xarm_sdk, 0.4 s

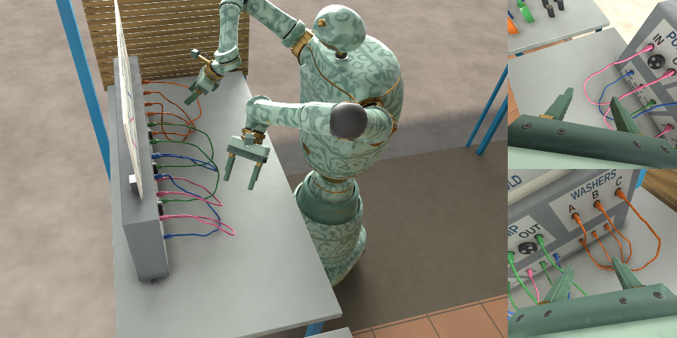R 537 -200 236, 58 -28 -76, -43 -90 0, 70. L 510 245 231, 46 45 -77, 70 -72 -1, 68. Base. Camera 798 1053 1157, -27 -65 -71, -94 35 3
right.set_servo_cartesian([537.0, -200.5, 235.6, -179.8, -40.3, -25.9])
right.set_gripper_position(537)
left.set_servo_cartesian([509.9, 244.9, 231.3, -179.6, -39.7, 43.8])
left.set_gripper_position(523)
base.move(0.0, 0.0, 0.0)

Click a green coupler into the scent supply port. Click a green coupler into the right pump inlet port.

right.set_servo_cartesian([493.2, -254.3, 233.4, -180.0, -39.8, -32.8])
left.set_servo_cartesian([490.2, 255.0, 231.6, -179.7, -39.6, 50.7])
base.move(-0.1, 0.0, 0.0)
